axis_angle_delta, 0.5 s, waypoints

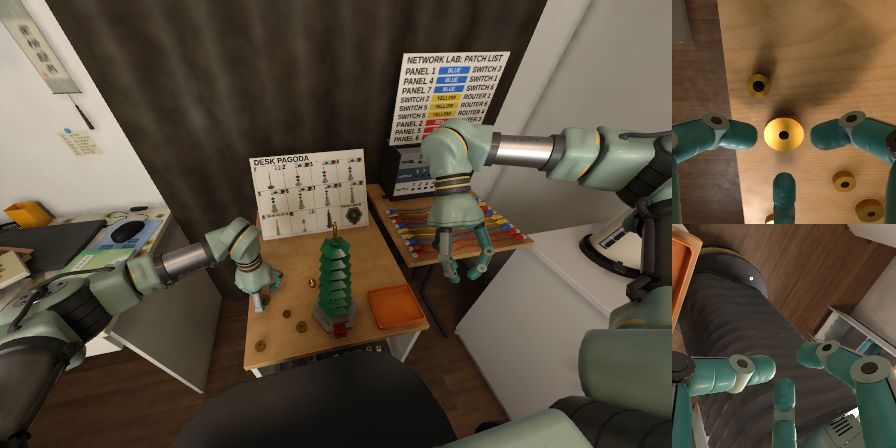R 307 -315 260, -59 1 -80, -80 3 60, 22, tips 0 -16 133, 18 10 147, -18 11 146. L 502 98 25, 0 0 -100, 49 -87 0, 43, tips 0 30 132, 26 -15 132, -25 -14 133. Base. Camera 108 -22 612, 73 -18 -66, -24 -97 0

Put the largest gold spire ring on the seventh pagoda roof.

right position: 0.0 0.0 0.0; gripper: 2.2; thumb: 0.0 0.0 0.0; index: 0.0 0.0 0.1; middle: 0.0 -0.1 0.0
left position: 0.0 0.1 -2.6; rotation: -0.59 -0.23 -0.77 0.1; thumb: 0.0 0.0 0.0; index: 0.0 0.0 0.0; middle: 0.0 0.0 0.0
base: 0.0 0.0 0.0
